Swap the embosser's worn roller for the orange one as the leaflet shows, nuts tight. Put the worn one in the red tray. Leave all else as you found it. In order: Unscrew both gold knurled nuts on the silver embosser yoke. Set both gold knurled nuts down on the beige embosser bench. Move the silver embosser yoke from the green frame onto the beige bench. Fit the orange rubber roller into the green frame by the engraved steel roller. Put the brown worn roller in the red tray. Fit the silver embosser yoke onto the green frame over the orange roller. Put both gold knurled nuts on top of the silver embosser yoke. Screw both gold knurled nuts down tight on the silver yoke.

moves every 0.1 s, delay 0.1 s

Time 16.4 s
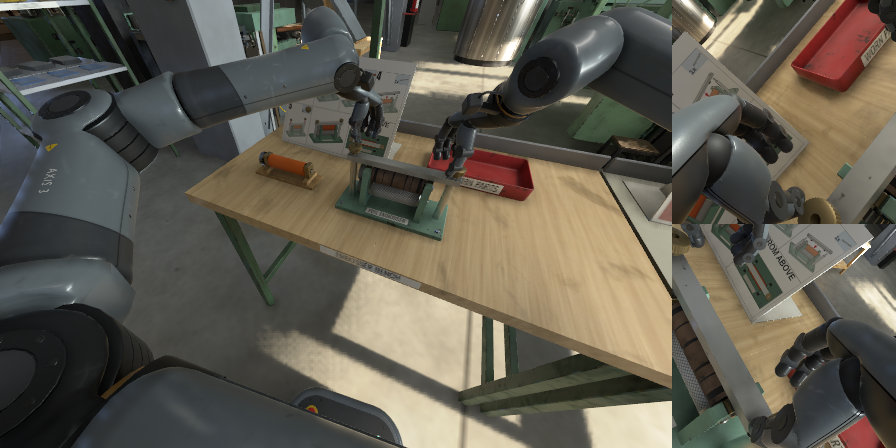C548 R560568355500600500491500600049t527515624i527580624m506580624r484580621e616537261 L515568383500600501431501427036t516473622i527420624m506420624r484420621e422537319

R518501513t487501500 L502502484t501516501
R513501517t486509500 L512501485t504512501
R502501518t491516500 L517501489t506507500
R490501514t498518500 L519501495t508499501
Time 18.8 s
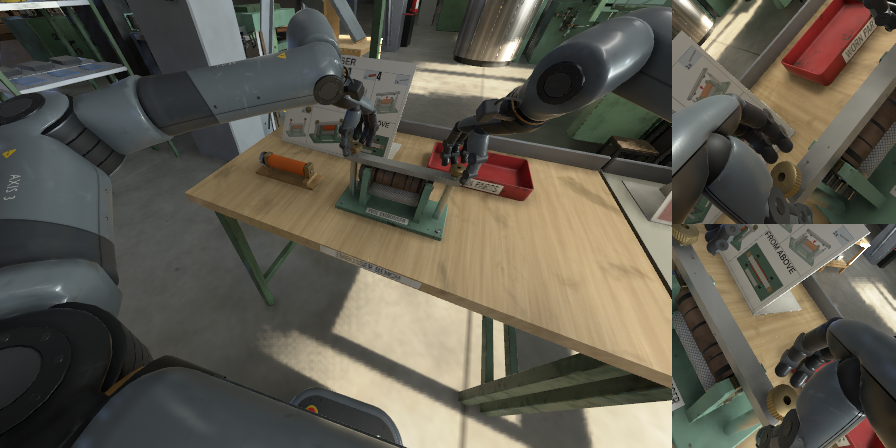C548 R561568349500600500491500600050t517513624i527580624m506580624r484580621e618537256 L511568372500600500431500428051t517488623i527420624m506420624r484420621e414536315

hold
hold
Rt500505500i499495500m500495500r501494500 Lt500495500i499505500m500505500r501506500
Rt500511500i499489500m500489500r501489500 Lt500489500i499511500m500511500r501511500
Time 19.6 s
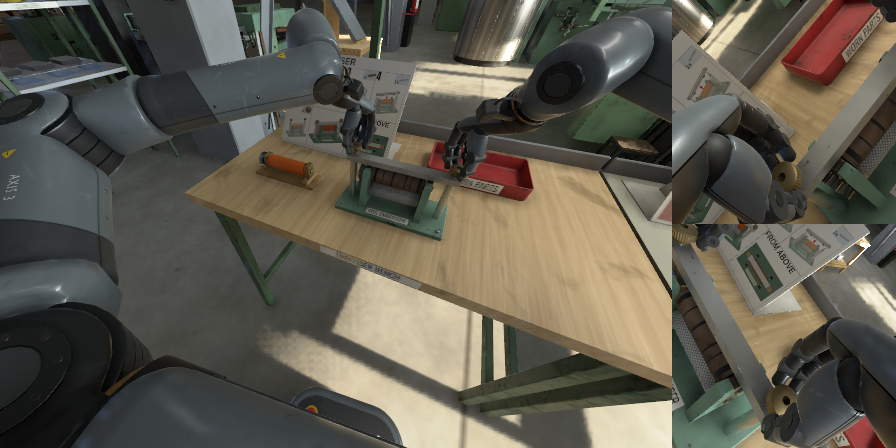C548 R561568349500600500491500600026t517525624i525567625m506568625r486566621e618537256 L511568372500600500431500428027t517476623i525433625m506432625r486434621e414536315

Rt500504499i500499500m500498499r500497500 Lt500499500i500501500m500501499r500503500
Rt501510497i500495498m500496498 Lt501494498i500504499m500504498
Lt501489496i500505498m500506498
Rt501511498i500494499m500494499r500499500 Lt501492498i500504499m500504499
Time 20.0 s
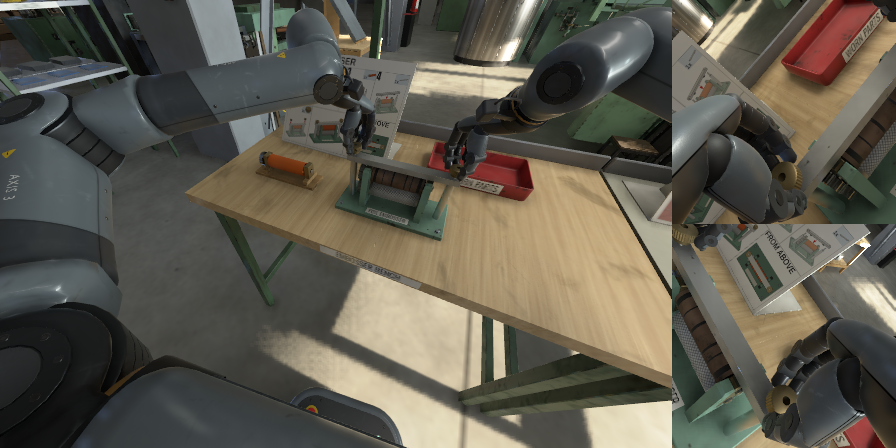C548 R561568349500600500491500600025t517526623i525566624m506568625r486563621e618537256 L511568372500600500431500428025t517475623i525434624m506432624r486437621e414536315

Rt501510498r500498500 Lt501490498i500505499m500506499r500503500
hold
hold
hold
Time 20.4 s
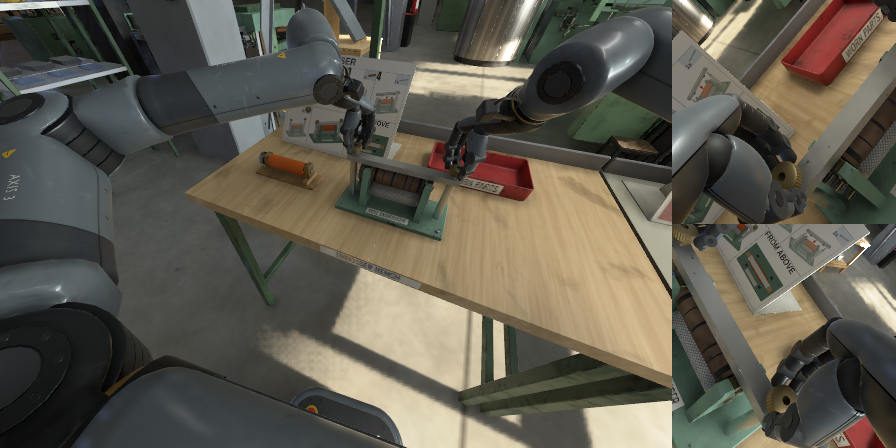C548 R561568349500600500491500600024t517526623i525566625m506568625r486561621e618537256 L511568372500600500431500428024t517474623i525435624m506433625r486440621e414536315

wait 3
R500500499
hold
hold
R500499499 L500499499
R500496499 L500496499
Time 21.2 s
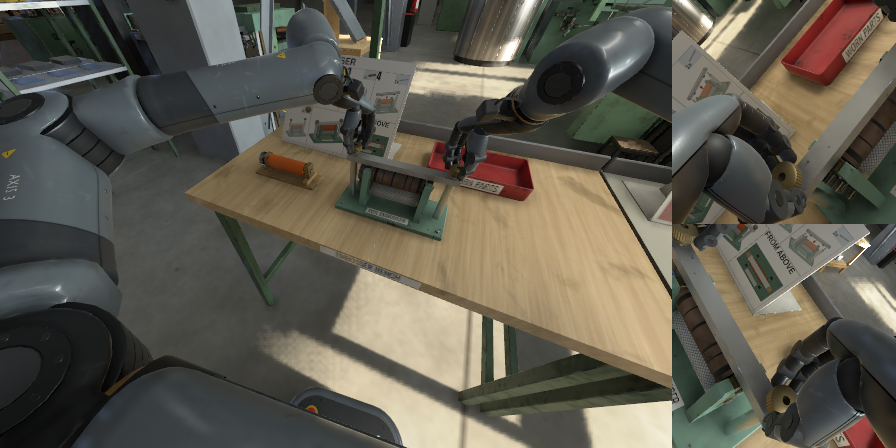C548 R561568349500600500491500600024t517526623i525566625m506568625r486561621e618537256 L511568372500600500431500428024t517474623i525435624m506433625r486440621e414536315

R500494499t501511497m500494498 L500494499
R500493499t501512497i500493498 L500493499
R500494499t501510498i500494498 L500495499
hold
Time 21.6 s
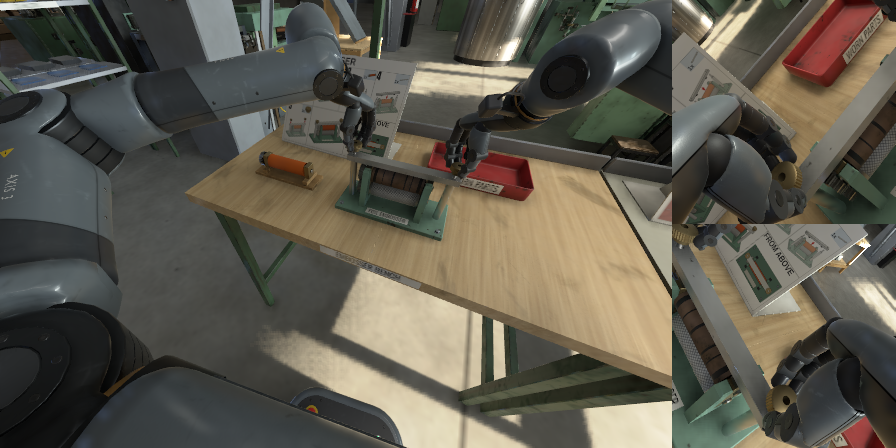C548 R562566349500600500491500600024t517526623i525566625m506568625r486561621e618536256 L511566372500600500431500428024t517474623i525435624m506433625r486440621e414536315

L500499500
Ri500495499
hold
R500497500 L500497500
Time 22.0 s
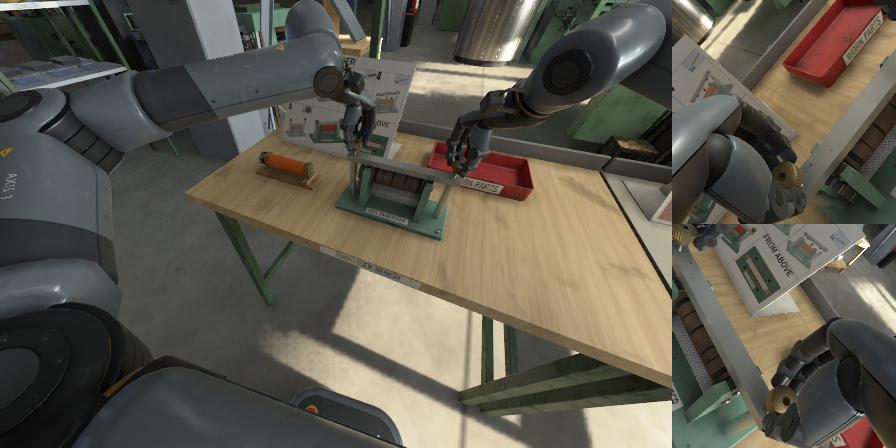C548 R562565349500600500491500600024t517526624i525565624m506568625r486561621e618536256 L511566372500600500431500428024t517474623i525435624m506433625r486440621e414536315

R502493499 L499494501
R509491497500501500500 L496491507
R521491495500504500500 L493490516500501500500
R534496493500506500500t501512497i500494498 L489493527500503500500t500490498i500506499m500506498
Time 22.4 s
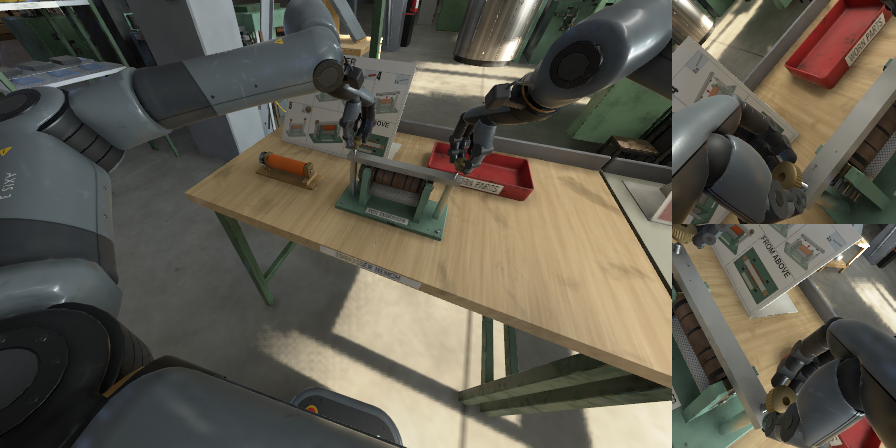C548 R563563348500600500491500600024t517526624i525565625m506568625r486561621e618535255 L511564374500600500431500427024t517474623i525435624m506433625r486440621e415535315

R543504492500507500500t501514497i500493498 L484499539500504500500t500488497m500507498
R539517492500506500500t501515496i499492498m500493498 L483507541500503500500t500487497i499507498
R527531495500504500500 L485515537500503500500t501486497
R514543497500502500500m500493497 L489527526e505508504
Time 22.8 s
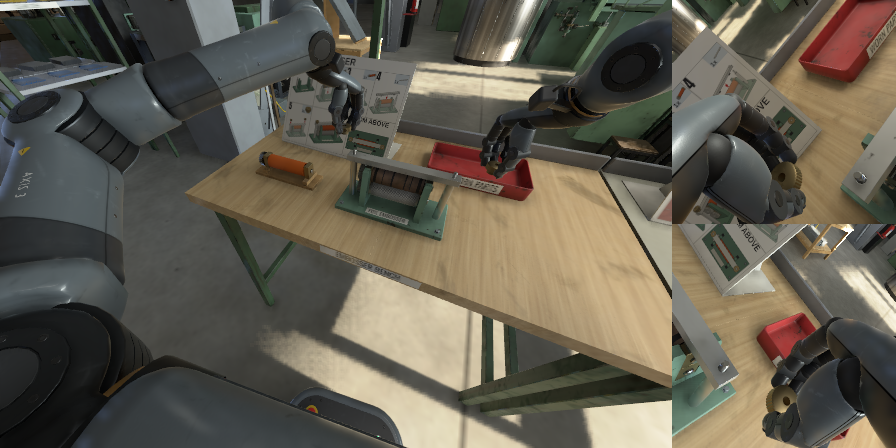C548 R579565345500600500501500600024t516526623i525565624m506568625r486561621e622536246 L504563388500600500428500431024t516474623i525435625m506433625r486440621e418537317

R506551499t502514496 L494539514
R501554499e503511496 L497547506
R500551500 L499551501
R500544499 L499550500
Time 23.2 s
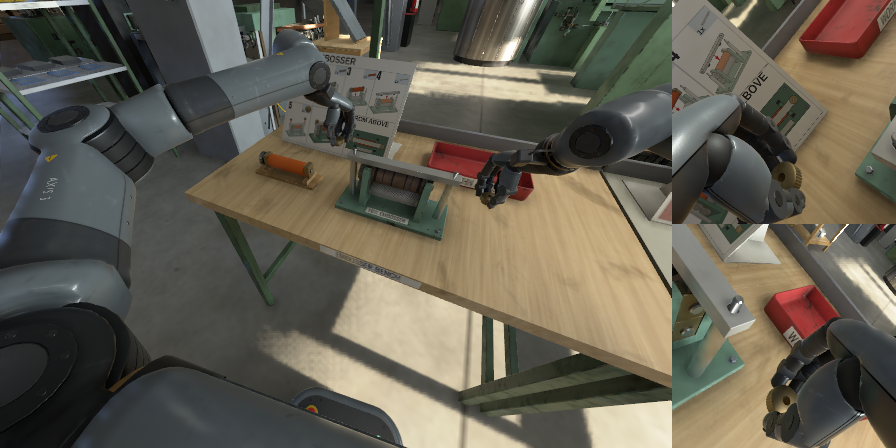C548 R583586345500600500502500600024t516526623i525565625m506568625r486561621e624541242 L501578396500600500427500432024t516474623i525436624m506433625r486440621e419542319

R499533499 L500544500
R499521500 L500535499
R500513499 L500525499
R500507499 L500517499
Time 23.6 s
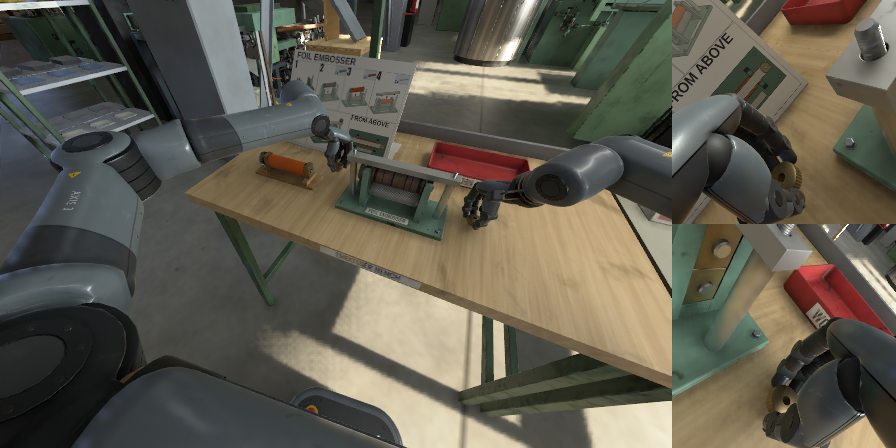C548 R583601345500600500502500600024t516526623i525565625m506568625r486561621e625545242 L501598396500600500427500432024t516474623i525436624m506433625r486440621e418550318

R500504499 L500511500
L499506500
R500501500 L499503500
L500502500
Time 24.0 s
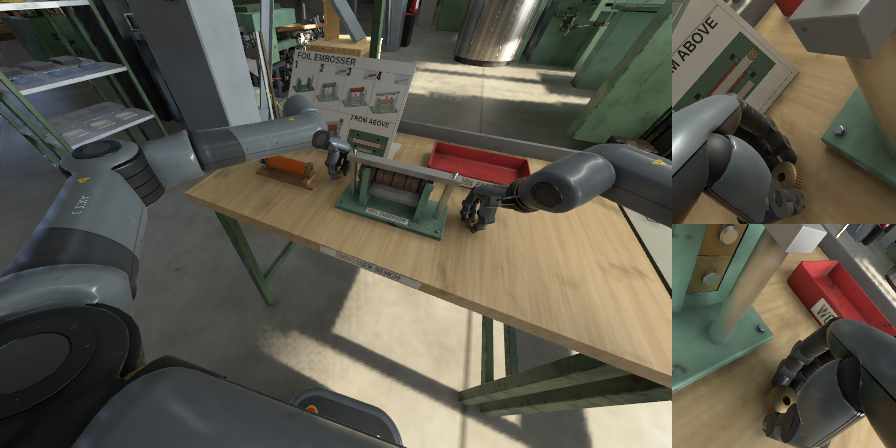C548 R583603345500600500502500600024t516526623i525565625m506568625r486561621e625546242 L501603396500600500427500432024t516474623i525436624m506433625r486440621e418552319

L500502500
Lt503486496m500508497
hold
hold
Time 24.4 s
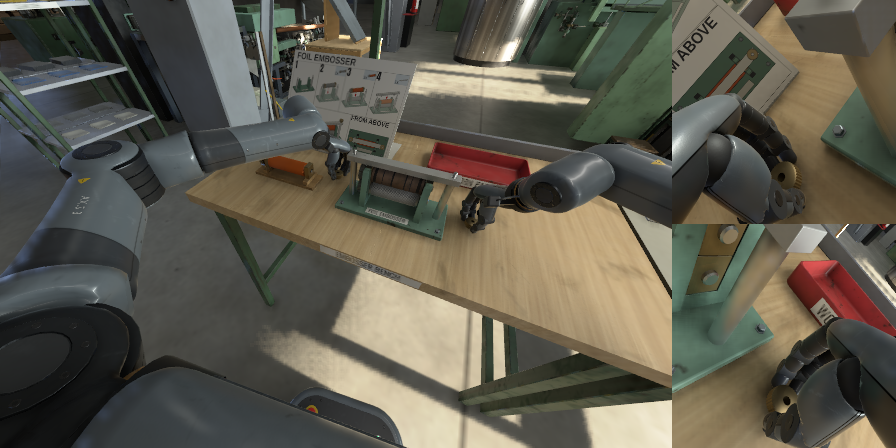C548 R583603345500600500502500600024t516526623i525565625m506568625r486561621e625546242 L501604396500600500427500432024t516474623i525436624m506433625r486440621e418553319

R500500500t501507499i500496499m500497499 Lt501493499i500503499m500504499
Rt500501500i500499500m500499500 L500501500t499500500i500501500m500500501
Rt500499500i500501500m500501500r500501500 Lt499501500i500499500m500499500r500499500
R500500500t500499500i500502500m500502500r500502500 Lt499501500i500498500m500498500r500498500
Rt500498500i500502500m500502500r500503500 Lt499502500i500498500m500497500r500497500
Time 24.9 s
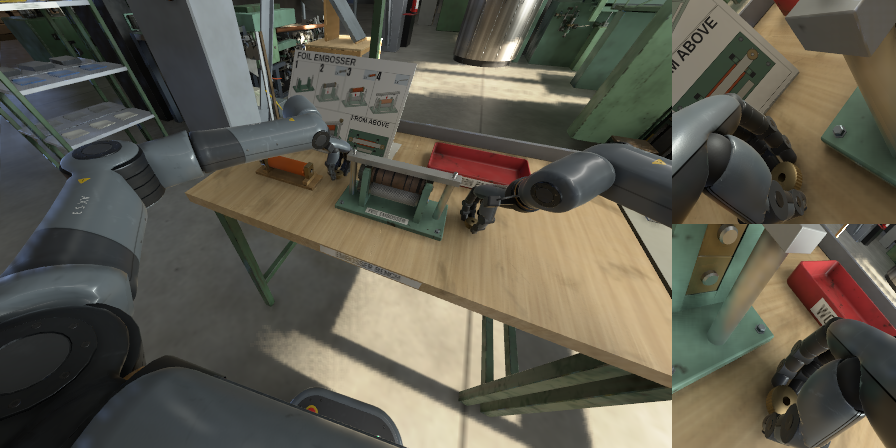C548 R583603345500600500502500600027t516524624i525566625m506569625r486561621e625546242 L501604396500600500427500432027t517476623i525435624m506432625r486440621e418552319

Rt500497500i500503500m500503500r500504500 L500500500t500502500i500497500m500497500r500496500
R500498500t500491500i501510500m500508500r499511500 L500496500t500508500i501491500m500492500r499489500
R500495500t500487500i501514500m500513500r498517500 L500491500t500507500i501491500r499489500
R500487500t501484500i502518500m500516500r498522500 L500480499t500505500r499488500e499490499
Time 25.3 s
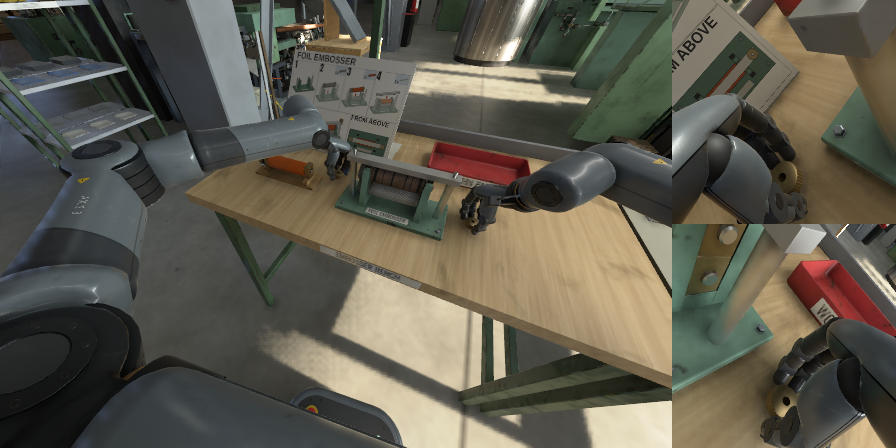C548 R583603345500600500502500600038t516519624i526573625m506574625r485569621e625546242 L501603396500600500427500432037t516481623i526429624m506426625r486432621e418552319

R500477500t501485500i502516500m500515500r498518500 L499469499i500497500e499485499
R500465500500502500500r499513499 L498458500e500482499
R500457499500503500500 L495454500500499500500i500499500e499482498
R500449500500503500500r500503500 L484459501500496500500
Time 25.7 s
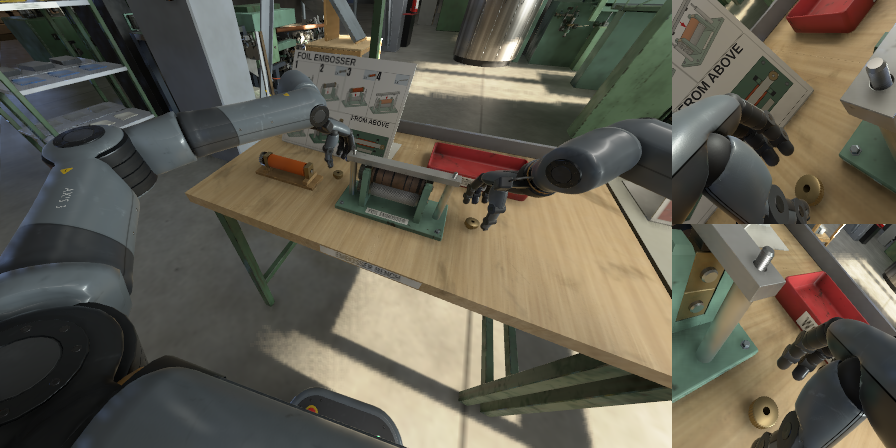C548 R583592345500600500504500600071t517503624i528591625m506591625r484590621e625543242 L501589396500600500427500432044t516484623i526424624m506423625r485423621e417547318

R500446500500504500500 L470470501500492500500
R498448501500505500500 L457484501500488500500
R494452502500505499500 L447494502500485500500
R483462506500506499500 L442499502499484500500
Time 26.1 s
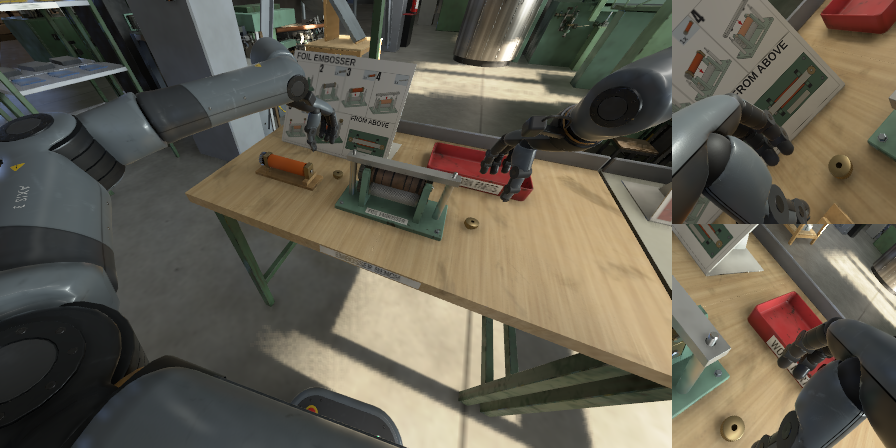C548 R582569345500600500511500599073t517502624i528591625m506592625r483592621e623537243 L486578397500600501437500422044t516484623i526423624m506423625r485423621e411542314

R471476511500507500500 L445501502499485500500
R460488515500507500500 L455504503500488500500e480493480
R452496517500508500500e478490539 L467507502500491500500
R449499518500508500500 L481508501500494501500
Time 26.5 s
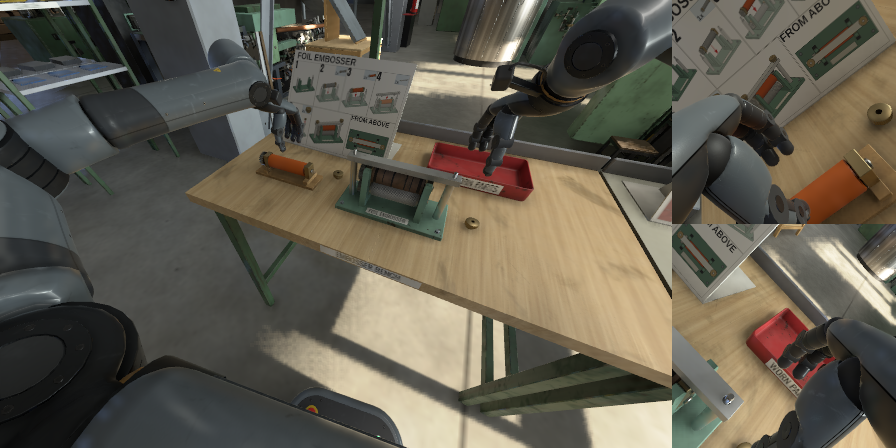C548 R569560350500600500521500598073t517502624i528591625m506592625r483592621e618533254 L465579397500600501454501411044t516484623i526423624m506423625r485423621e400539305

R448498518500508500500 L493508501
R450499517500508500500
R452500517501508500500
R459504514501507499500 L500500499
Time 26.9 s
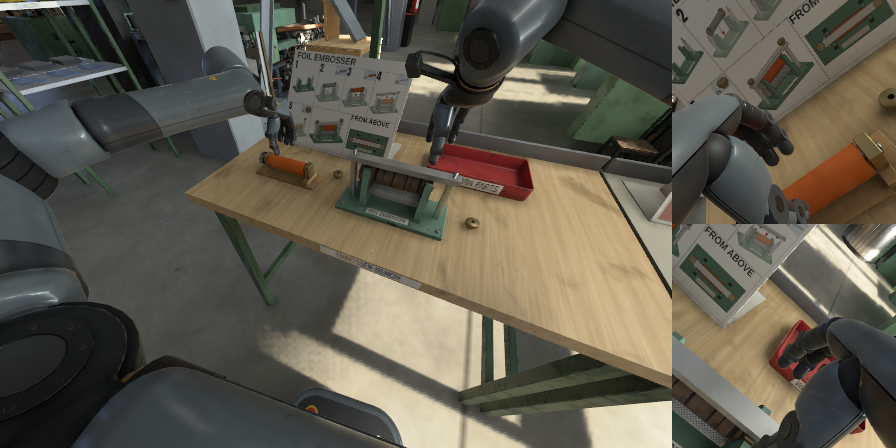C548 R547560357500600499533501595073t517502624i528591625m506592625r483592621e605529271 L462581398500600501458500409044t516484623i526423624m506423625r485423621e398539303

R468506510501505500500
R482507506
R493507502500501500500
R500505500500500500500
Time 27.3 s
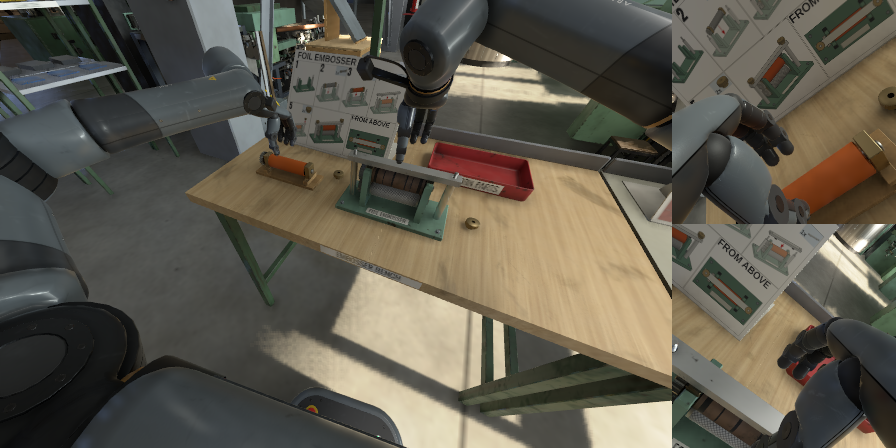C548 R535562361500600500539500592073t517502624i528591625m506592625r483592621e594528281 L462582397500600500458500409044t516484623i526423624m506423625r485423621e398539303

hold
hold
hold
R499509500t500506500i500495500m500495500r500495500
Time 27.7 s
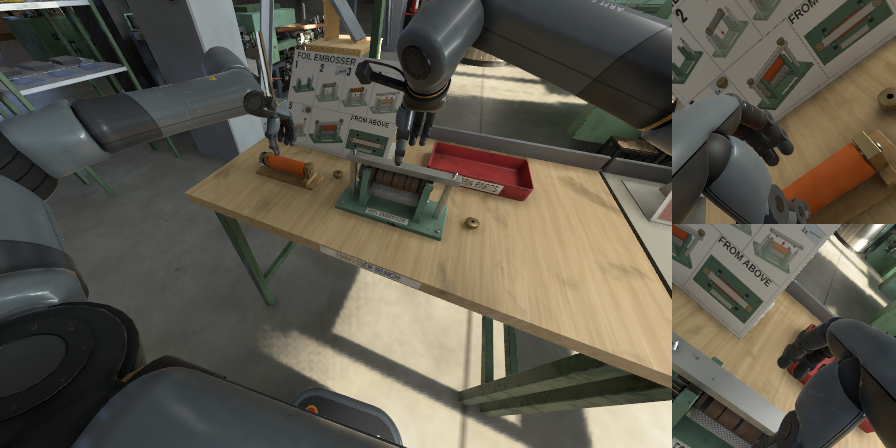C548 R535563361500600500539500592073t517502624i528591625m506592625r483592621e594528281 L462581397500600500458500409044t516484623i526423624m506423625r485423621e398539303

R499518501t500511500i499490500m500489500r501490500
R500522501t500512500i499489500m500488500r501489500 L500500500
R500520500t500511500i499489500m500488500r501489500
R500514500t500510500i499489500m500488500r501488500
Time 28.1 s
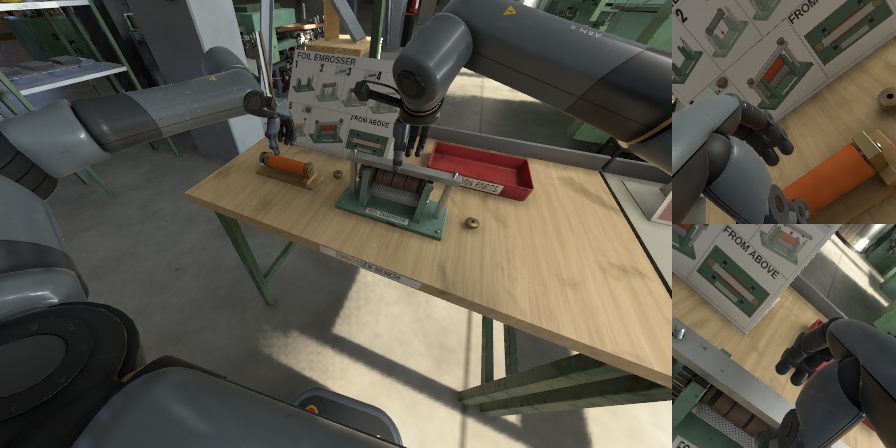C548 R535571361500600500539500592053t517512624i527581625m506581625r484582621e594531281 L462581397500600500458500409044t516484623i526423624m506423625r485423621e398539302

R500508500t500509500i499488500m500487500r501488500
Rt500509500i499487500m500487500r501487500
Rt500509500i499487500m500487500r501487500
Rt500510500i499493500m500499500r501494500
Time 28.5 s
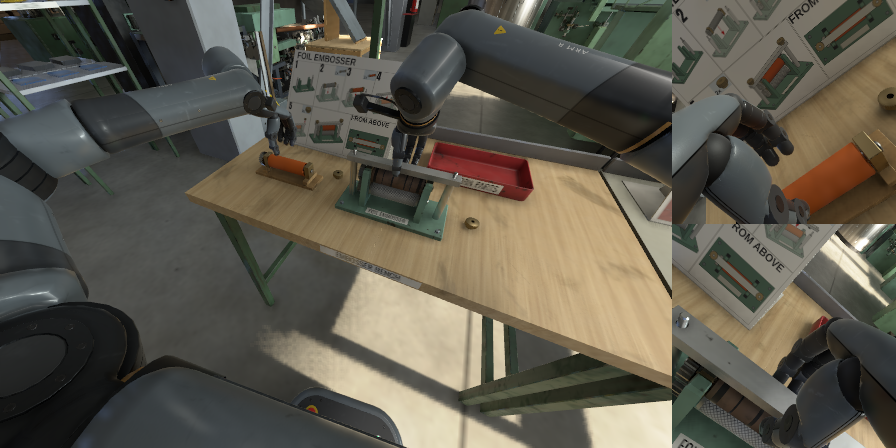C548 R535574362500600500538500592028t517523624i525567625m506567625r486567621e595532282 L462581397500600500458500409044t516484623i526423624m506423625r485423621e398539303

Rt500510500i500500499m500501499r500497499
Rt501513496i499490496m500494497r500496499
Rt503526490i498480493m500487495r500494498
Rt504536482i498472489m500483493r501492497
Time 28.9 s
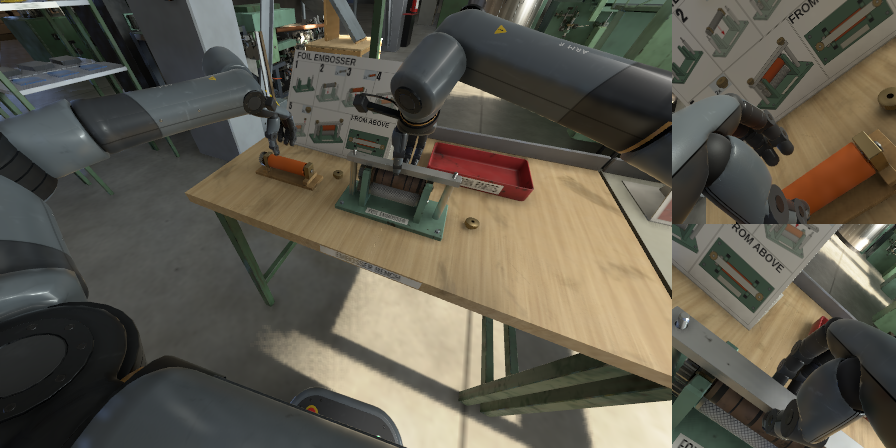C548 R535574362500600500538500592022t517528624i525566625m506566625r486565622e595532282 L462581397500600500458500409044t516484623i526423624m506423625r485423621e398539303

Ri498475490m500485494r501492497
Rt505538483i498475490m500485495
Rr500494498
Lt501502500i500497500m500497499r500497500
R499497498 Lt501508500i501492500m500492499r499492500
R499494498t505536484i498476490m500486494 Lt500513500i501487500m500487499r499487500
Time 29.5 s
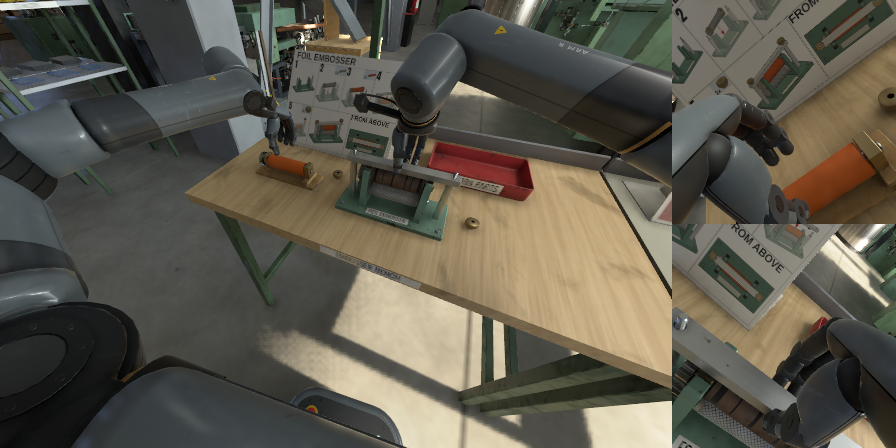C548 R535574362500600500538500592020t517527623i525563625m506563625r486563621e595532281 L462582397500600500458500409045t516484623i526423624m506423625r485423621e398539302

R499489498t505535485i498477491m500487494 Lt500517500i502483500m500483500r498483500
R499483498t505534486i498478491r500495498 Lt500518500i502482500m500482500r499484499
R499480498t504533487i498478492m500488495 Lt500514499i501487500m500486500r499488499
R500478498t504532487 Lt500508499r499492500
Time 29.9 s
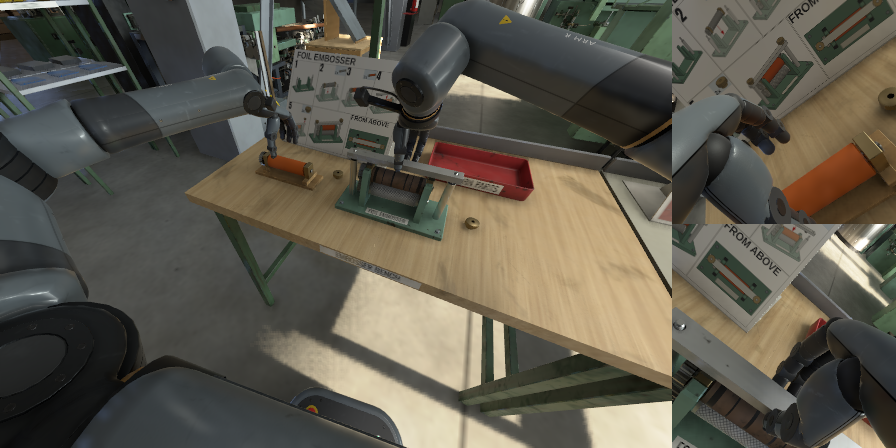C548 R535571362500600500538500592020t517527623i525563625m506563625r486563621e595531281 L461582397500600500458500409081t517501624i528404625m506405625r483405621e398539302

R506478497i498479492
R517479497
R533484497t504531488r500497499
R546490497i498480492
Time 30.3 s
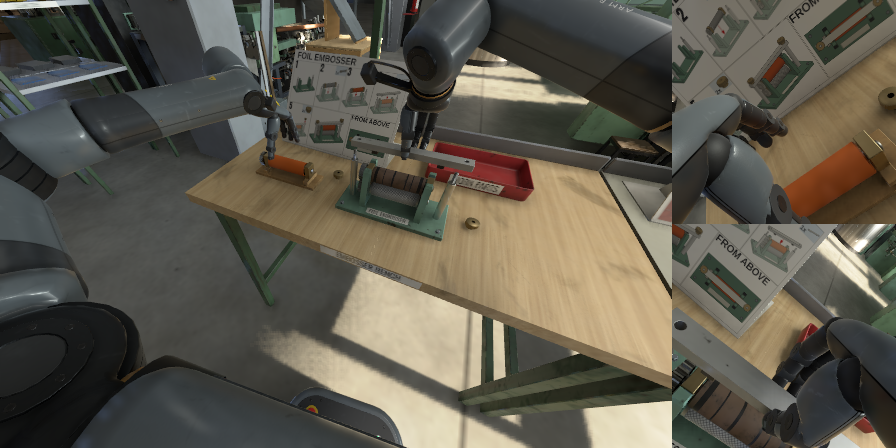C548 R539562361500600500538500592020t517527623i525563625m506563625r486562621e596528279 L462582397500600500458500409096t517509623i529397625m506397624r482397621e398539303

R554494496
R557496495t504530489m500489496
R557499494
R555502493
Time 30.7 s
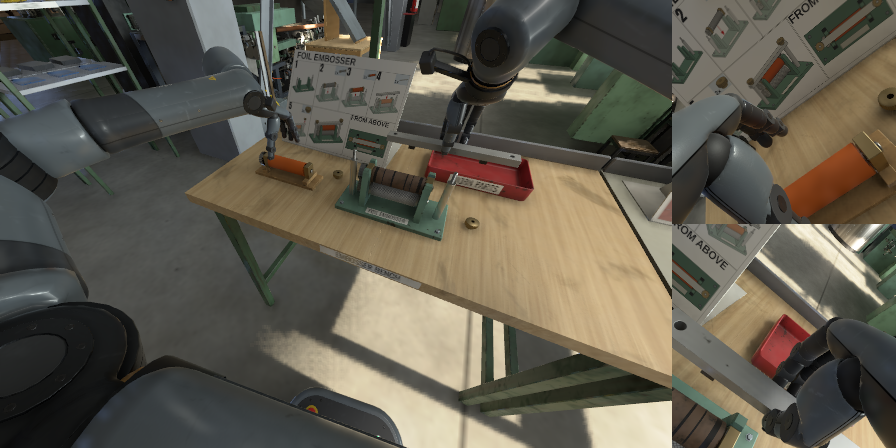C548 R560560360500600500538500592020t517527623i525563625m506563625r486562621e607529269 L462582397500600500458500409096t517509623i529397625m506397624r482397621e398539302

R553508491
R553514489
R552518488
R552520487t503529489i498481493m500490496
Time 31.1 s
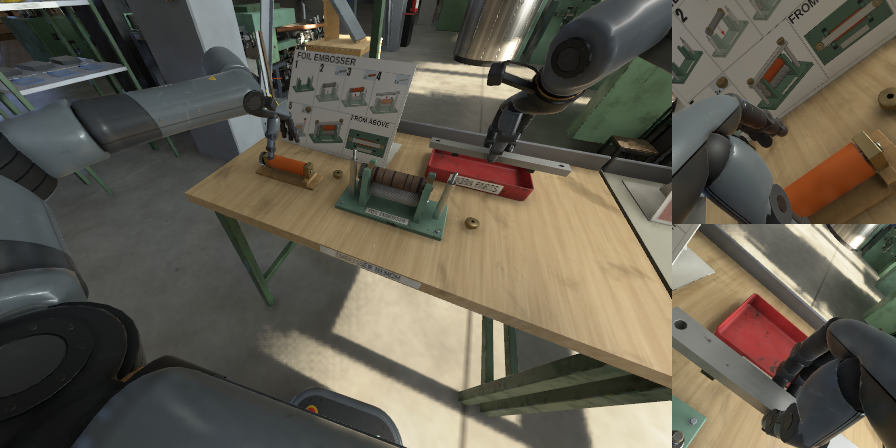C548 R583563356500600500538500592020t517526623i525563625m506562625r486562621e617533256 L462582397500600500458500409096t517509623i529397625m506397624r482397621e398539302

R547524487
R540529488
R529538491
R518546494t503531488
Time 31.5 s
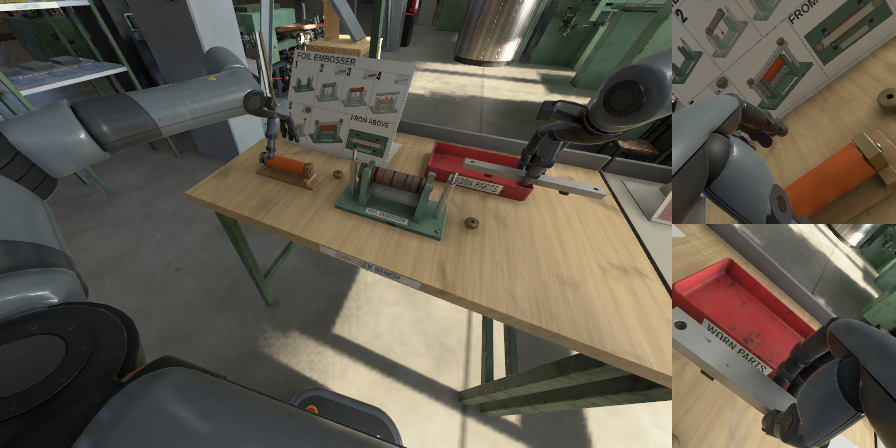C548 R604574351500600500538500592020t517526623i525563625m506563625r486562621e623537244 L461581397500600500458500409096t517509623i529397625m506397624r482397621e398539303

R511548496
R507544497
R503534498
R501523499
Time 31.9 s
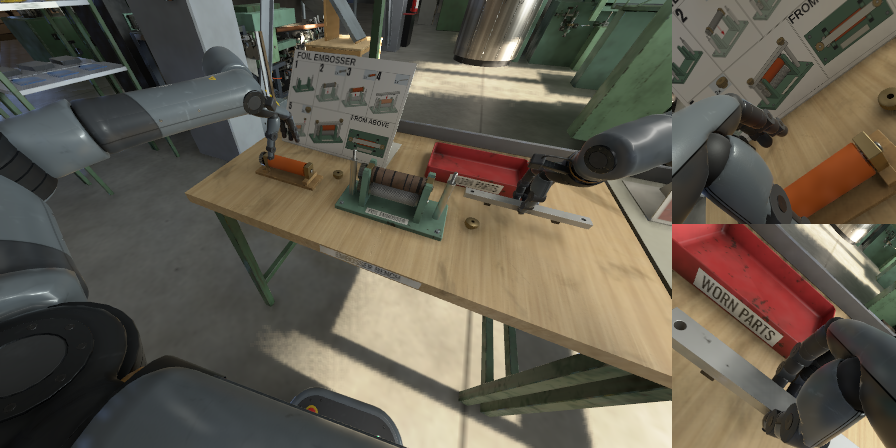C548 R610596349500600500539500592020t517526623i525563625m506563625r486562621e625543240 L461582397500600500458500409096t517509623i529397625m506397624r482397621e398539302

R500514499
R500508499
R499505499
hold
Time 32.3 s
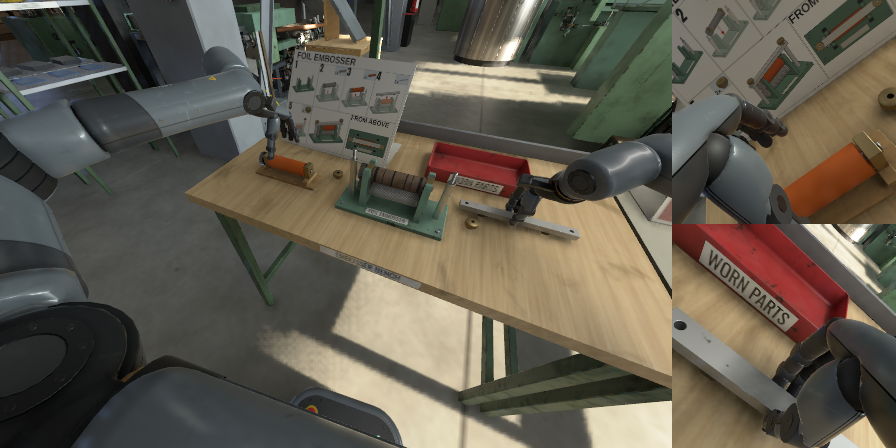C548 R610602349500600500539500592020t517526623i525563625m506563625r486562621e625544240 L462581397500600500458500409096t517509623i529397625m506397624r482397621e398539302

R499502500
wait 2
R500502500t502516496i499490497m500494498r500499500
Rt500499500i500499500m500499500r500499500
Ri500501500m500501500r500501500
Rt500499500i500502500m500502500r500502500
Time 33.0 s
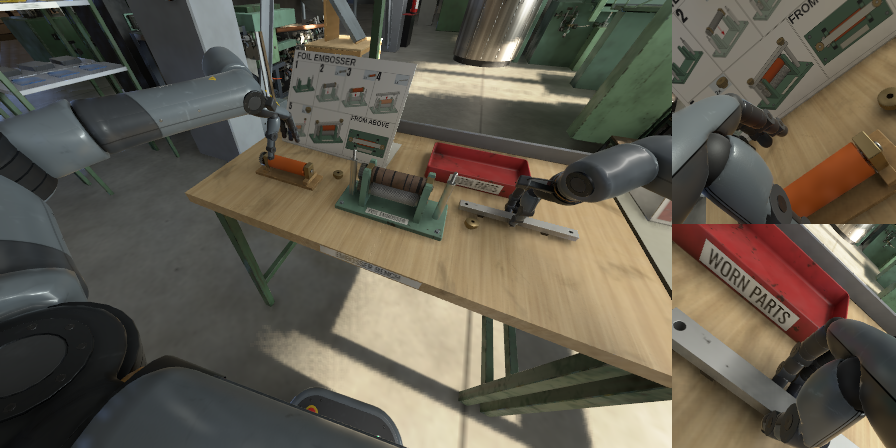C548 R610602349500600501539499592022t517524624i525563625m506563626r486562621e625544241 L462581398500600500458500409096t517509623i529397625m506397624r482397621e398539303

R500501499t500499500i500502500m500503500r500503500
Rt500498500i500503500m500503500r500503500
R500498500t500493499i501510499m500509499r499508500
R500495500t500489500i501513499m500513499r499512500
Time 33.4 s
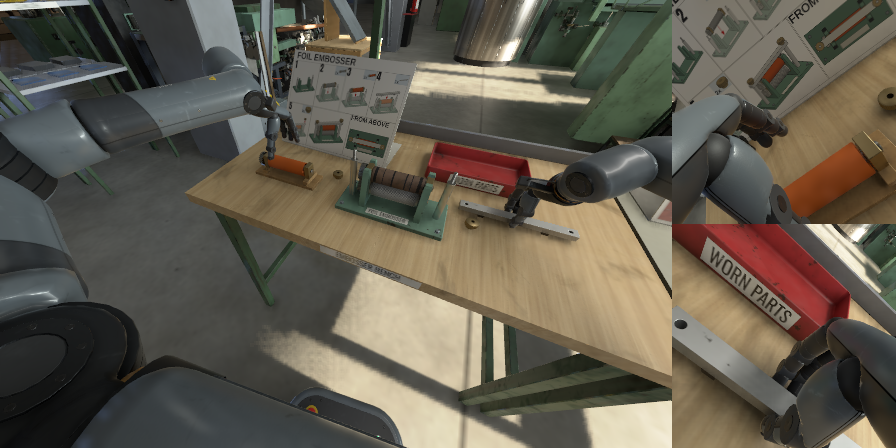C548 R610603349500600500539500592027t517523624i525566625m506566626r486566621e625544241 L462581397500600500458500409096t517509623i529397625m506397624r482397621e398539303

R499486501t500486500i502516499m500516499r499516500
R496476501t500484500i502516500m500517500r498519500
R491466503t500483500i502517500m500518500r498518500
R486459506t500482500i501515501m500518500r498519500
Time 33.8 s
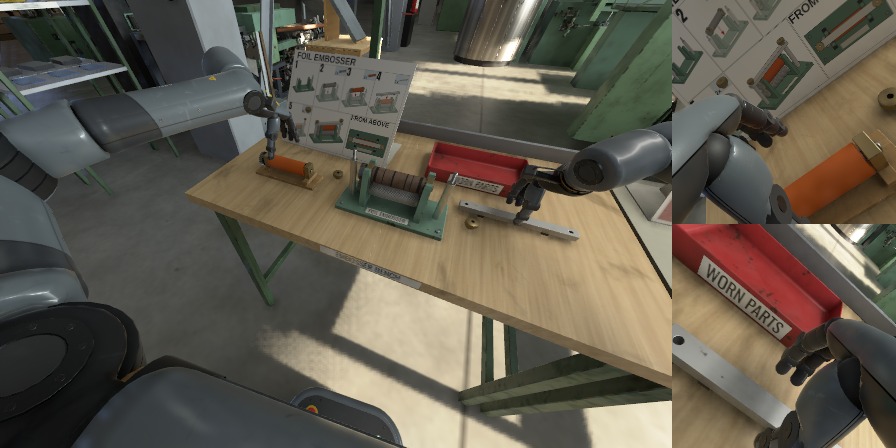C548 R609595349500600500539500592062t517507624i527585625m506585625r484585621e625543241 L462581397500600500458500409096t517509623i529397625m506397624r482397621e398539303

R480455508t500486499i501512500m500515499
R475455509t500493499r499509500
R469458510i500505500m500504500e491485519
R464463509
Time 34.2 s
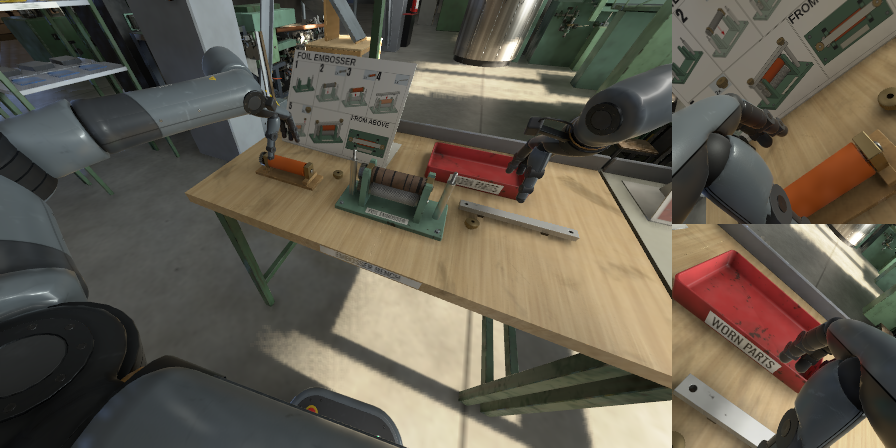C548 R600576353500600500539500592094t516491623i528600625m506602624r483601621e623539246 L462581397500600500458500409096t517509623i529397625m506397624r482397621e398539303

R459467508r500501500
R455472507
R452478507
R450485507
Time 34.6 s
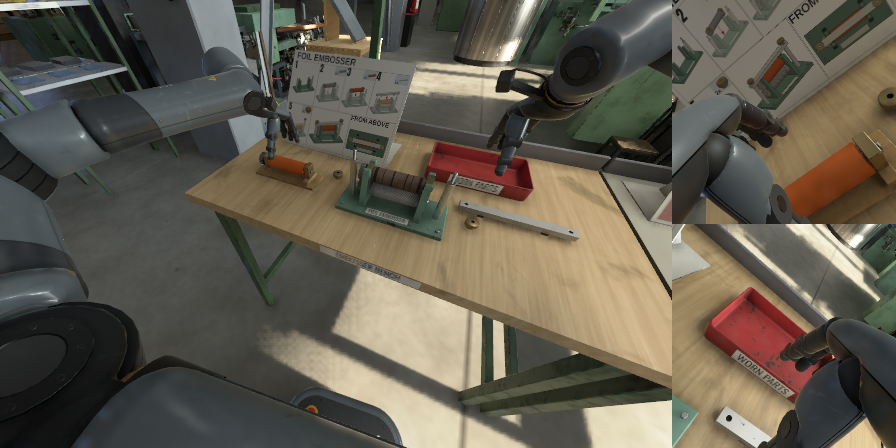C548 R582563356500600500539500592094t516491623i529601625m506603625r482603621e617533256 L462582397500600500458500409096t517509623i529397625m506397624r482397621e398539303

R448492507500501500500
R446498507
R446502506
R446503506
